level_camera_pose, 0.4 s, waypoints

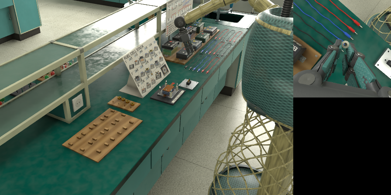R 323 947 2161, 37 93 -5, -13 0 -99, 13. Base. Camera 1934, 0 53 85, 100 0 0
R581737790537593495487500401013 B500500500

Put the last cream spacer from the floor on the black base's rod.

R581737790537593495487500401009 B465496641
